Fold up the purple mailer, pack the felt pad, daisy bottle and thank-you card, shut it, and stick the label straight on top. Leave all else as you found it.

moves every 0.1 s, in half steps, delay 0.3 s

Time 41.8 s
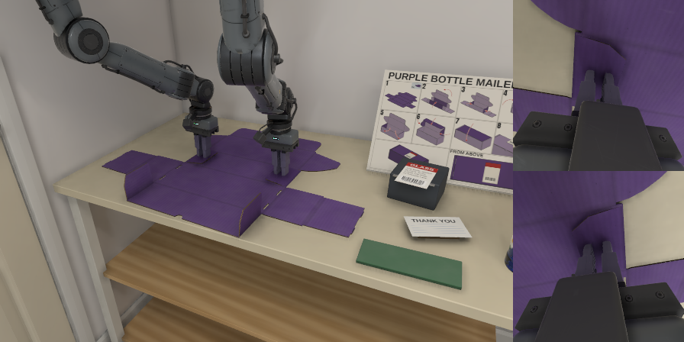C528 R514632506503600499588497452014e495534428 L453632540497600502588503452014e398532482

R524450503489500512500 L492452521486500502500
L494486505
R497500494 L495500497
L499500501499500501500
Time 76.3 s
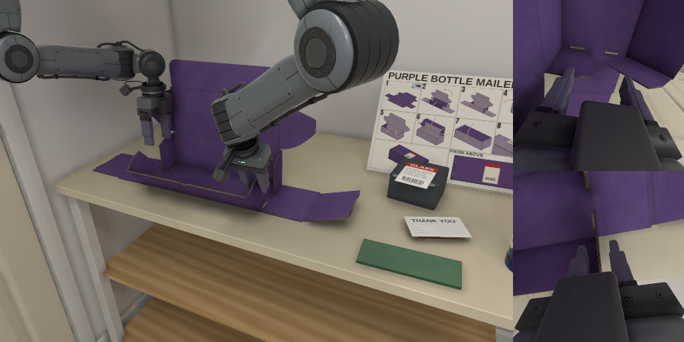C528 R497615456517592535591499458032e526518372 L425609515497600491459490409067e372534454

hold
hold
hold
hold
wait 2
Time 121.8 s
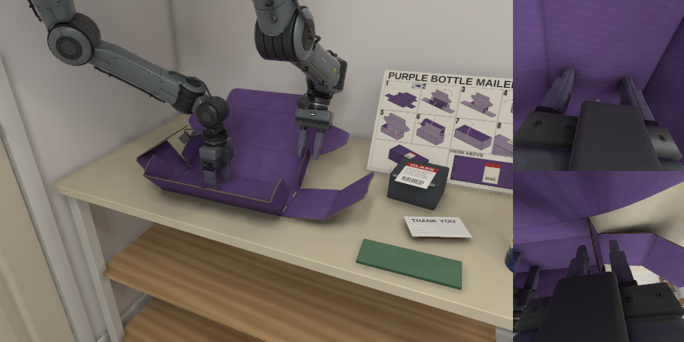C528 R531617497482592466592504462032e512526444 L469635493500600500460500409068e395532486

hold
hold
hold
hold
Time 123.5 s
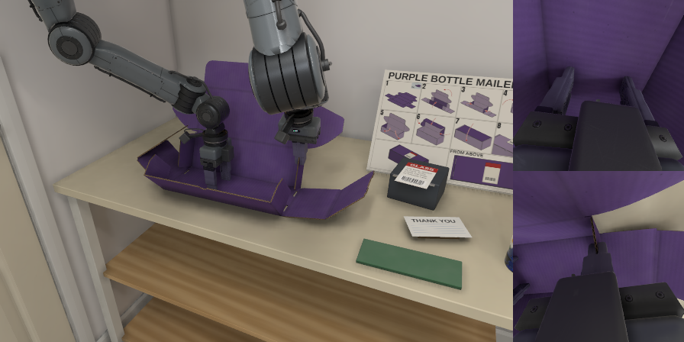C528 R525614484510594531593501464002e512528384 L470635493501600500460500408068e395532486

R486522467523500490500 L490506498
R491518475509500495500 L480472502
L470430505
R496514490494500503500 L470406511
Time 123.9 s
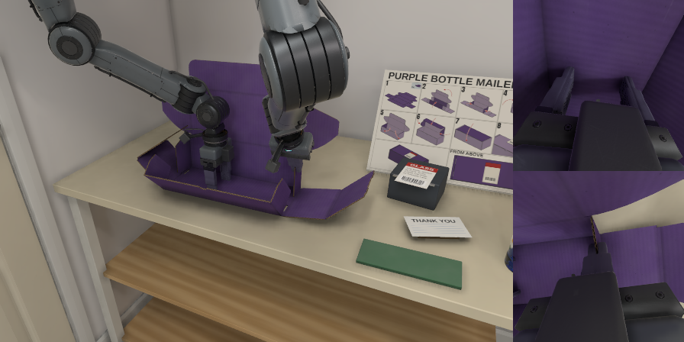C528 R522616479521581554593500464002e513523372 L470635493500600500460500408068e395532486

L465406515497502500500
L452418521491502505500
L443430529487500509500e507510427
L440446532487500506500e528506421
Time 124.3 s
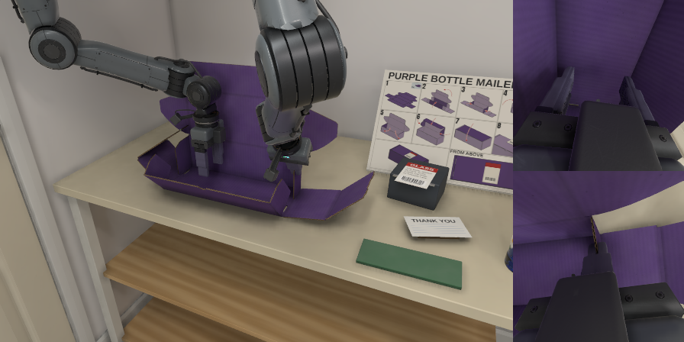C528 R522616478521580556593500464002e512523371 L463617496500600499459499409068e381534482

L439462533490500507500e537502418
L442480525493500507500e523498436
L452494516e499498466
L457500517e488500484
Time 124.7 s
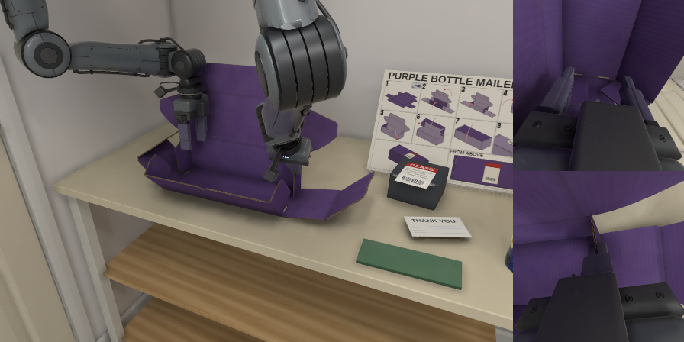C528 R522616478522580556593500464002e512523371 L450605503496599490459489409068e385535465

L461502516e488502492
L468514512
L475526509
L486530505
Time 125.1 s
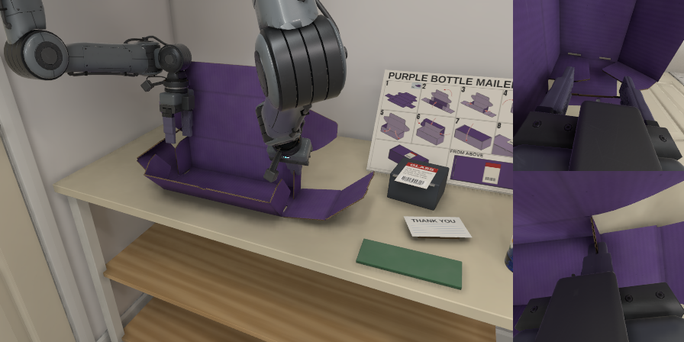C528 R522616478522580556593500464002e512523371 L441604506495599489459487409068e385535459

L496526501
L499516499
L497514497
hold
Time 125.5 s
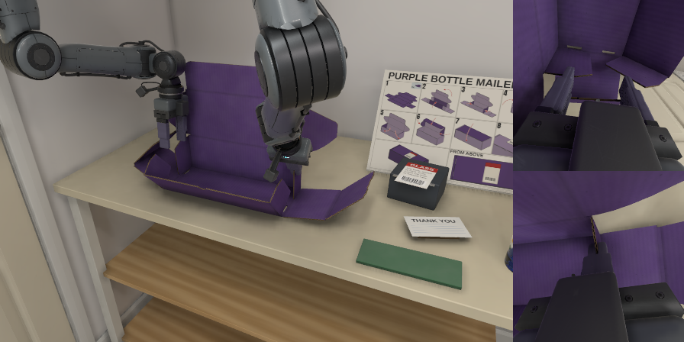C528 R522616478522580556593500464002e512523371 L438609508495599489459488409067e378535465

hold
hold
R496512490494500503530
hold
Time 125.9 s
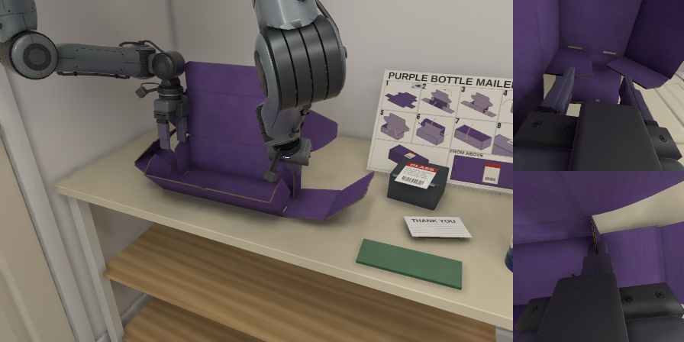C528 R522616478522580556593500464002e512523371 L438609508495599490459489409067e377535466

hold
hold
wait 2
R501500501
hold
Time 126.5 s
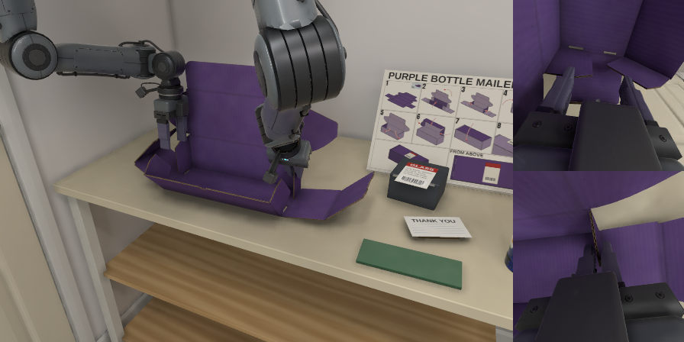C528 R522618477521581554593500464027e512523371 L438609508496599491459490409067e377535466

R498484489
R492448470
R486426451497502500500
R478426439496502501500
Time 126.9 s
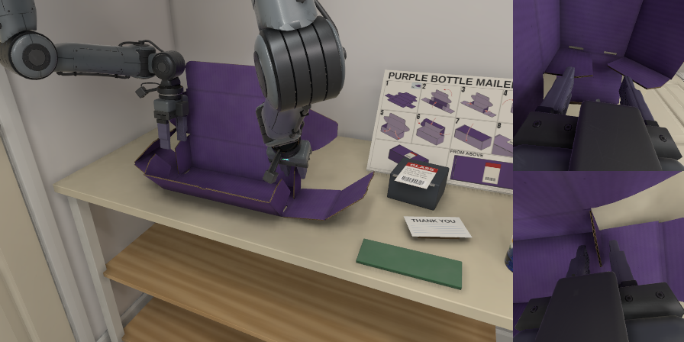C528 R521616476521582554593500464032e512522370 L438609508496599491459490409067e377535466

R470446430493502504500e512450441
R461478417487504506500e501458451
R455506414483506508500e488468463
R459522421480506507500e483480475
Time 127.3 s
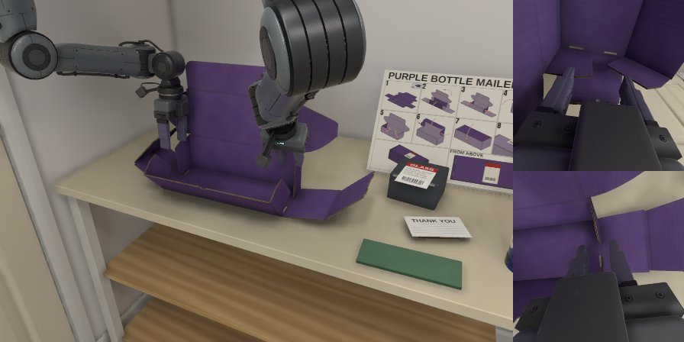C528 R517601463520584551593500463032e515512357 L438609508496599491459490409067e377535466

R473532446484506506500e486496491
R490542482
R502544509
R508544517
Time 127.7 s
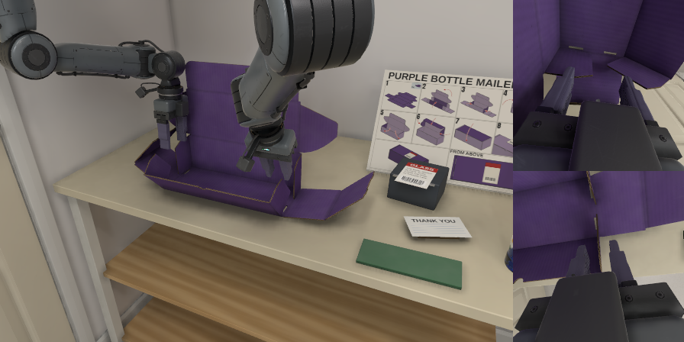C528 R509605447517591538591500459032e512507351 L438609508496599491459490409067e377535466

R509536513
R504518507
hold
hold
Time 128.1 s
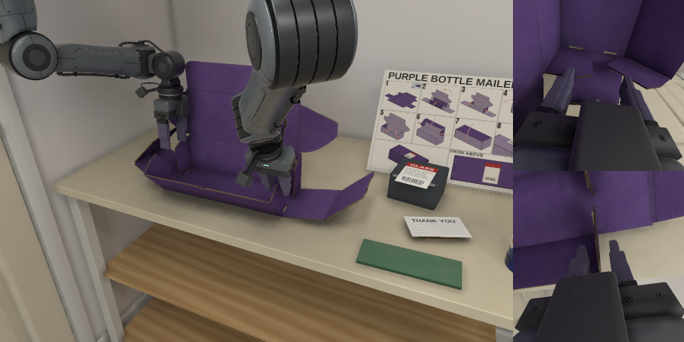C528 R510614450518591538591500458032e510513356 L438609508496599491459490409067e377535466

R501500499500500500468
hold
hold
hold
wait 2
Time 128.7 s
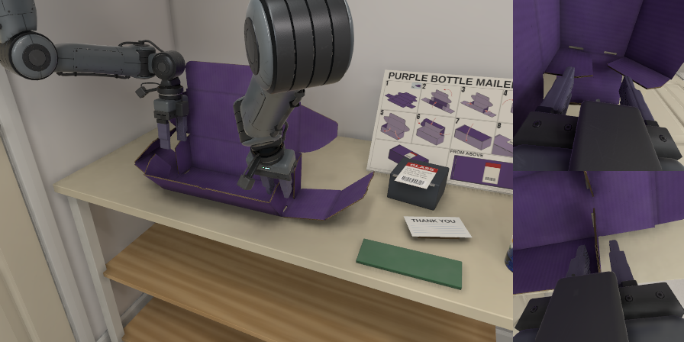C528 R510615450517591538591500458031e510513356 L438609508496599491459490409067e377535466

R502500496
hold
hold
hold
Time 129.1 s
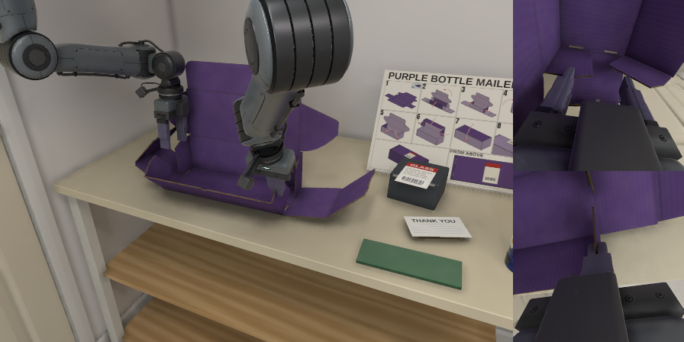C528 R510615450517591538591500458002e510513356 L438609508496599491459490409067e377535466

R508502512484500506500
R514504525471500513500
R520504531468500515500
R517508528469500514500
R517510528468500512500
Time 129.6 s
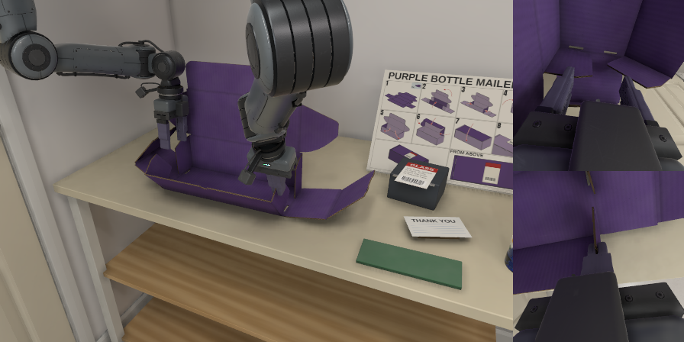C528 R511615453512595528591500459002e511516360 L438609508496599491459490409067e377535466

R518512527470500511500
R518516527472500511500
R517518525472500511500
R517522525472500511500
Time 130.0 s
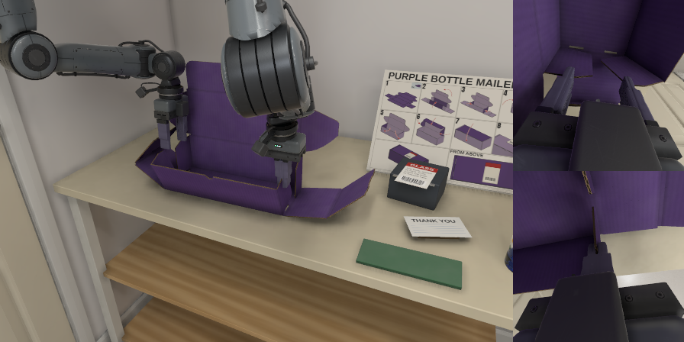C528 R513614459501600502591500459002e498528377 L438609508496599491459490409067e377535466

R514522522474500510500
R509518510487500506500 L497516497503500500500
L499518496507500496500
R502510496 L499520493509500495500
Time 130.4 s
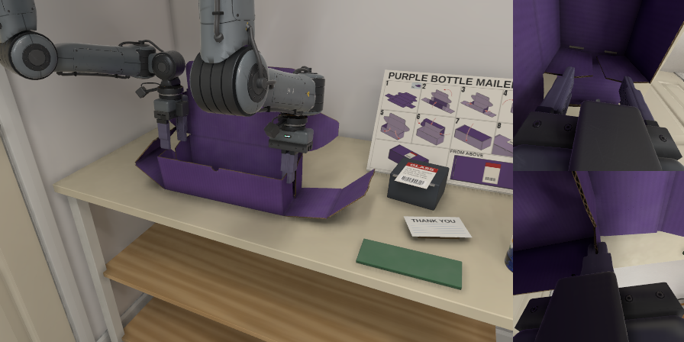C528 R516616464490597478591500459002e489535401 L438609508496599491459490409067e377535466

R502510496503498497500 L500520494507500496500
L499518496503500497500
hold
hold
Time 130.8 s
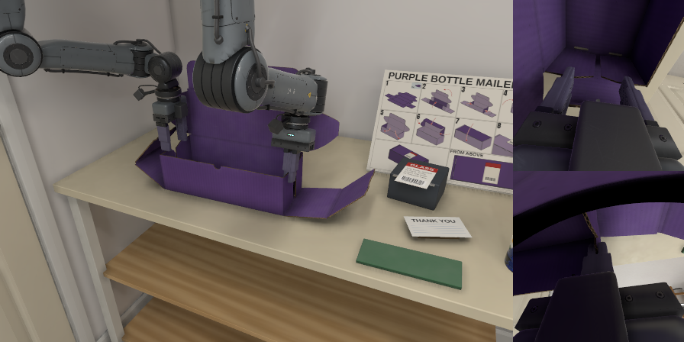C528 R516617465489596476591500459002e490535403 L438610508500600501459501409067e364533473

R502510496503500497534
L497516494497500503500
hold
hold
hold
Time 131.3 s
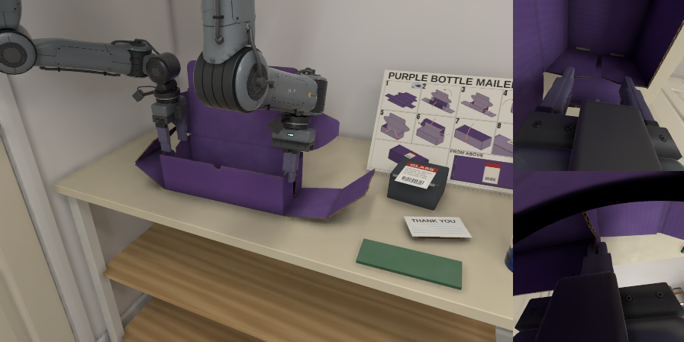C528 R516617465489596476591500458002e490535404 L438610509501600501459502409068e363533474

hold
R501492501503500500540
R508460506501500499540
R522428507502500496540
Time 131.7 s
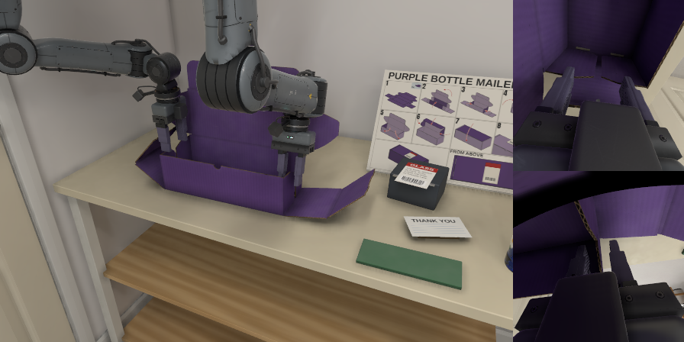C528 R516618465490597477591499458036e491535402 L438610509500600501459501409068e364533474

R550434490506502489529
R575454467511504479500
R590468454511504474500
R592472456513502472500
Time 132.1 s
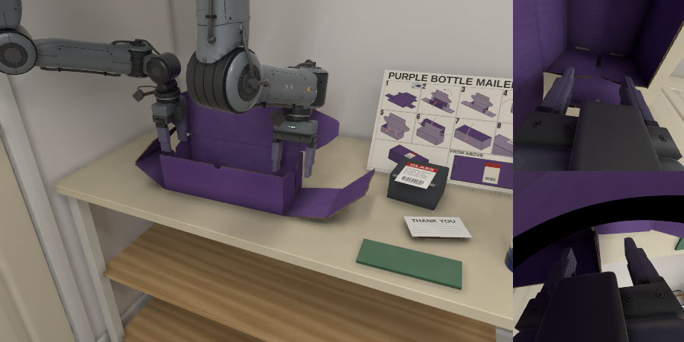C528 R520607466492598479591498458076e485535402 L438610508500600501459501409068e364533474

R593480460513502475500
R594490461514502480500e567476437
R594500464513500488500e558480456
R594510464512498495500
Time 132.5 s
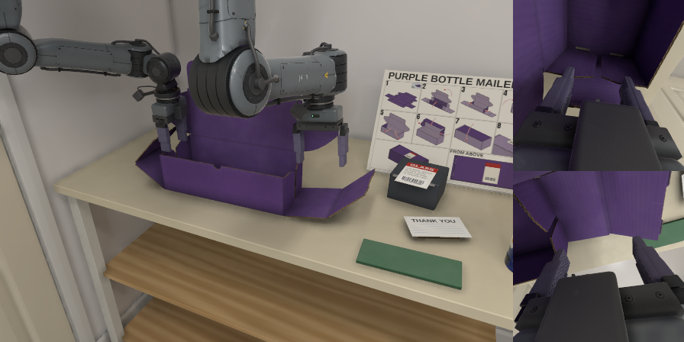C528 R540600457511599489588485455093e495532387 L438610508500600501459501409068e364533474

R592518471513496499500
R592520471513496499500
R591524472513496496500 L499516496
R584530473511496498500
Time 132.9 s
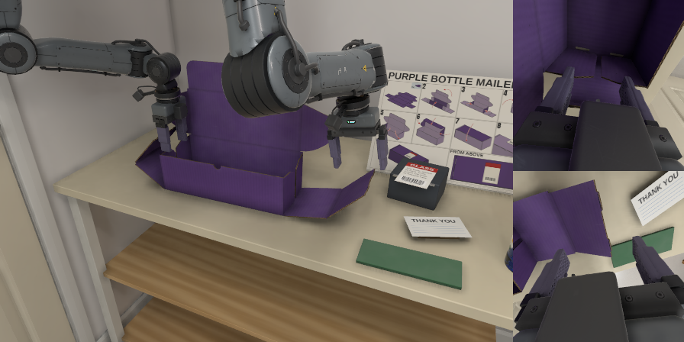C528 R561601449518598499587483454093e506528380 L438610508500600501459501409068e364533474

R553542482507496507500
R522554491501496516500
R500560497496496520500
R493556498496496520500
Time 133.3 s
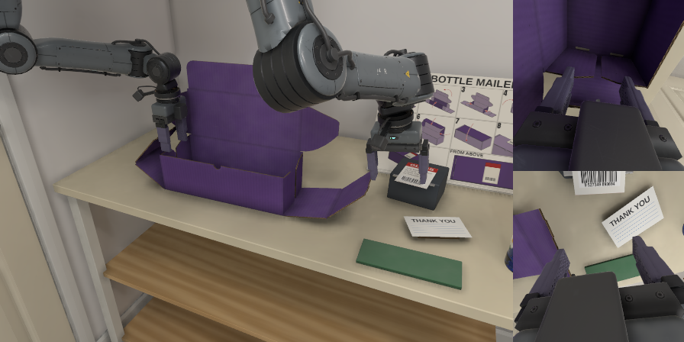C528 R580608444518598508589487455093e517526381 L438610508500600501459501409068e364533474

R494534500498496513500
hold
hold
hold
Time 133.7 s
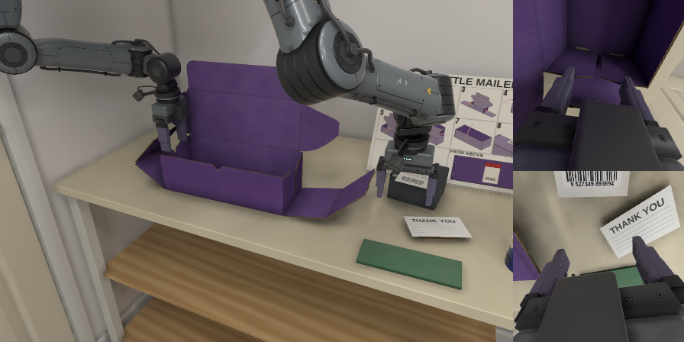C528 R580620444504600507591499458093e523527389 L438610508500600501459501409068e364533474

hold
hold
hold
R502500496
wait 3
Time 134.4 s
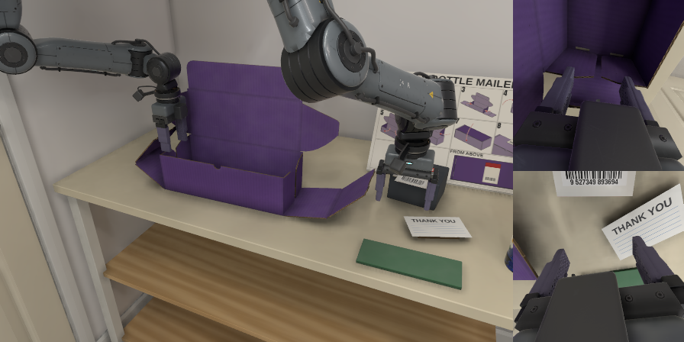C528 R580620444503600506591500459093e523527389 L438610508500600501459501409068e364533474

R491496508
R479490516
R471484518503498500500
R469480517504500502500
R467476517507500502500
